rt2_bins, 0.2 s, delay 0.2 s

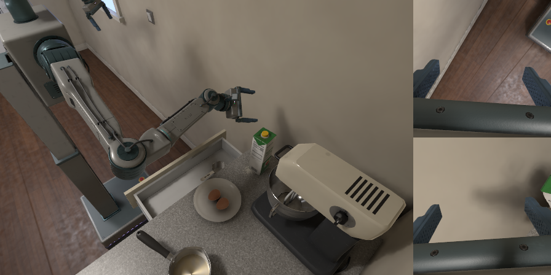R 605 -624 431, 86 -33 -40, -51 -67 -54, 110. L 419 388 540, 26 -8 -96, -86 -47 -19, 110. Camera 13 -1096 1053, 40 55 -74, 78 -63 -4

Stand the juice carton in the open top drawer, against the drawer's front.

0 116 110 126 126 158 84 0 128 128 128 128 128 128 0
